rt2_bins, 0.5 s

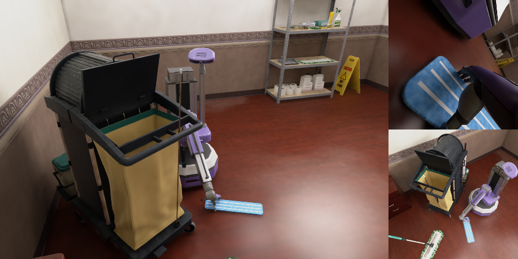R 528 142 7, 10 24 -97, -93 37 -1, 93, tips 15 -24 116, 21 117 110, 4 117 116, -13 115 114, -29 108 94. Camera 2171 -404 1652, -86 19 -47, 23 97 -2

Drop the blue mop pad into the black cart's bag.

0 128 128 132 128 128 128 0 128 135 130 127 124 130 128 124 130 129 129 127 128 126 129
